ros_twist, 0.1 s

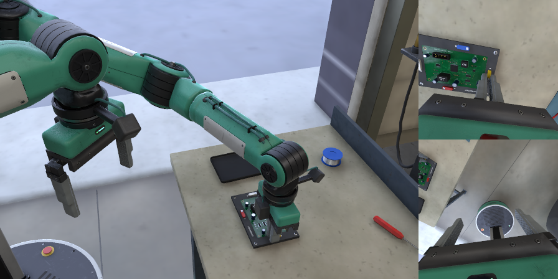R 578 -2 1124, 0 0 -100, 0 -100 0, 110. L 780 258 841, -1 1 -100, 71 -71 -1, 6. Camera 936 -293 1532, -40 69 -61, 87 49 -1

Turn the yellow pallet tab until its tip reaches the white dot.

right_twist: {linear: {x: 0.000, y: 0.000, z: 0.000}, angular: {x: 0.00, y: 0.00, z: 0.00}}
right_gripper: {position: 0.110}
left_twist: {linear: {x: 0.000, y: 0.000, z: 0.000}, angular: {x: 0.00, y: 0.01, z: -0.04}}
left_gripper: {position: 0.016}
